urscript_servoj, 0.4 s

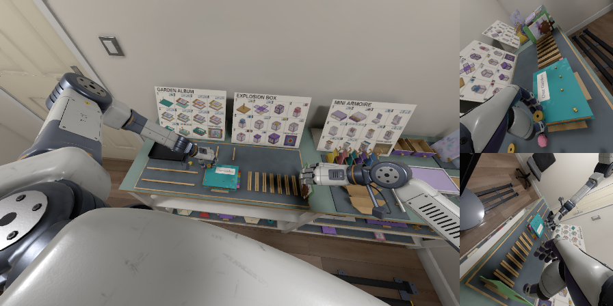R joints 40 60 -57 111 91 -55 -76, 468 -189 222, 35 7 -93, -25 97 -2, 60, tips 15 9 125, 21 84 125, 4 84 125, -12 85 122, -27 87 109. L joints 85 51 -144 92 28 7 45, 462 275 68, 0 0 -100, -54 84 0, 18, tips 16 -29 124, 23 -62 125, 6 -63 125, -10 -43 56, -22 -42 51. Torso joints 819. Base. Head 21 55. Camera 117 25 770, 54 21 -82, 36 -93 0
servoj([0.7066, 1.0406, -0.9901, 1.9295, 1.5888, -0.9630, -1.3348]) # right
rq_move(96) # right
set_thumb([0.015, 0.009, 0.125]) # right
set_index([0.021, 0.084, 0.125]) # right
set_middle([0.004, 0.084, 0.125]) # right
set_ring([-0.012, 0.085, 0.122]) # right
set_little([-0.027, 0.087, 0.109]) # right
servoj([1.4859, 0.8956, -2.5167, 1.6107, 0.4858, 0.1230, 0.7860]) # left
rq_move(206) # left
set_thumb([0.016, -0.029, 0.124]) # left
set_index([0.023, -0.062, 0.125]) # left
set_middle([0.006, -0.063, 0.125]) # left
set_ring([-0.010, -0.043, 0.056]) # left
set_little([-0.022, -0.042, 0.051]) # left
set_torso([0.819])
set_base([0.000, 0.000, 0.0000])
set_head([0.3643, 0.9581])

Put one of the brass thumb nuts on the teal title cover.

servoj([0.7062, 1.0422, -0.9900, 1.9334, 1.5871, -0.9622, -1.3319]) # right
rq_move(97) # right
set_middle([0.004, 0.084, 0.126]) # right
servoj([1.2442, 1.0438, -2.1575, 1.7275, 0.3078, -0.2006, 1.0403]) # left
rq_move(179) # left
set_thumb([0.016, -0.024, 0.124]) # left
set_index([0.023, -0.068, 0.125]) # left
set_middle([0.006, -0.069, 0.125]) # left
set_ring([-0.010, -0.043, 0.057]) # left
set_little([-0.021, -0.041, 0.051]) # left
set_base([0.000, 0.000, -0.0001])
